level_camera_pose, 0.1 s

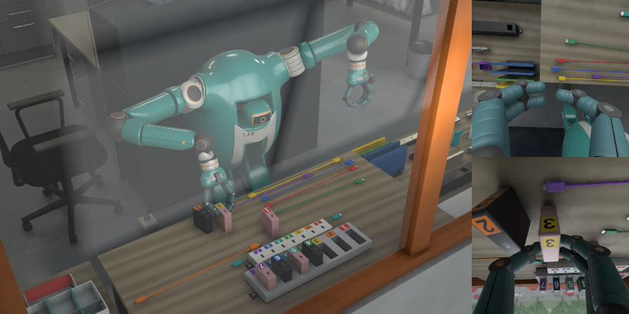R -90 1159 1426, 22 91 -35, 85 0 53, 22, tips 0 -20 145, 12 19 146, -12 19 146. L 418 988 1800, 8 99 -13, -85 0 -53, 14, tips 0 16 130, 12 -15 131, -12 -15 131. Base. Camera 1233, -2 55 83, 100 4 0
R477790606522591465585500553022t500500500i500500500m500500500 L605747700508599487415500447014t500500500i500500500m500500500 B500500500

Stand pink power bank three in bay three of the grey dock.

R478789606522591465585500553007t500530484i500476490m500476490 Li500501500m500501500
